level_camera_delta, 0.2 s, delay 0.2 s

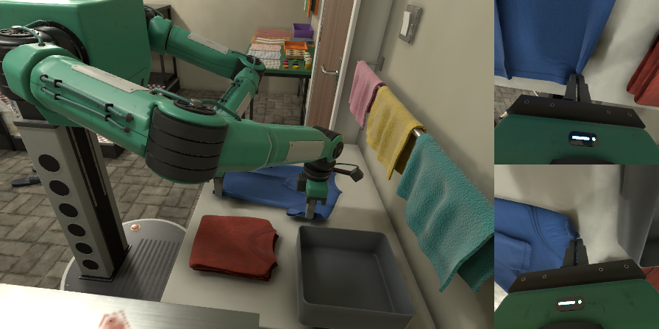R 181 535 587, -1 100 -2, -11 -2 -99, 3. L -70 549 688, 1 100 2, -10 2 -99, 4. Base. Camera 571, 1 55 84, 100 -3 0

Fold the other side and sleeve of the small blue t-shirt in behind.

R502470515491500501503 L501489506490500501496 B500500500
